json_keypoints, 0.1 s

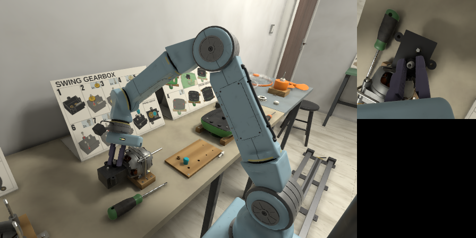R 472 217 90, -34 51 -79, 83 56 0, 16. Base. Camera 16 458 509, 57 -67 -47, -73 -68 7
{"arm": {"points": [512.4, 156.3, 185.2, 456.8, 206.7, 89.9, 486.8, 227.1, 90.0]}, "base": [0.0, 0.0, 0.000]}

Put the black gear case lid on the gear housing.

{"arm": {"points": [512.4, 156.3, 185.2, 452.6, 203.9, 89.9, 491.0, 230.0, 90.1]}, "base": [0.1, 0.1, 0.000]}
